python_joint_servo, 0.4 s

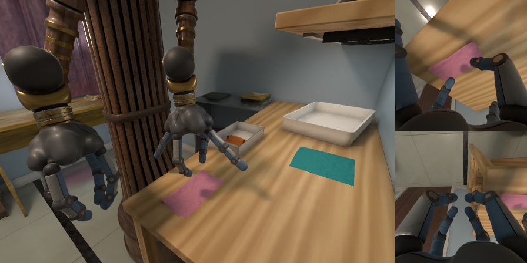R joints -47 -27 67 124 28 -95 -53, 451 -476 889, 26 0 -97, 67 72 18, 33, tips 0 -26 179, 25 0 179, 0 26 179, -26 0 179. L joints -59 20 13 91 -10 -103 -34, 512 -213 876, 15 -2 -99, -21 98 -5, 59, tips 0 42 178, 145 0 158, 0 -36 178, -144 0 160. Torso joints 482. Base. Camera 825 -540 1178, -62 68 -40, 75 66 -4
right.servo_j([-0.822, -0.467, 1.163, 2.163, 0.488, -1.663, -0.924])
right.gripper.move(0.033)
right.move_thumb(0.000, -0.026, 0.179)
right.move_index(0.025, 0.000, 0.179)
right.move_middle(0.000, 0.026, 0.179)
right.move_ring(-0.026, 0.000, 0.179)
left.servo_j([-1.025, 0.349, 0.219, 1.581, -0.179, -1.799, -0.595])
left.gripper.move(0.059)
left.move_thumb(0.000, 0.042, 0.178)
left.move_index(0.145, 0.000, 0.158)
left.move_middle(0.000, -0.036, 0.178)
left.move_ring(-0.144, 0.000, 0.160)
torso.move(0.482)
base.move(0.000, 0.000, 0.000)

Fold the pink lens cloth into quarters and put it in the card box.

right.move_ring(-0.026, 0.000, 0.180)
left.servo_j([-1.006, 0.385, 0.215, 1.518, -0.159, -1.804, -0.659])
left.gripper.move(0.060)
left.move_thumb(0.000, 0.040, 0.179)
left.move_index(0.146, 0.000, 0.158)
left.move_middle(0.000, -0.039, 0.179)
left.move_ring(-0.146, 0.000, 0.157)
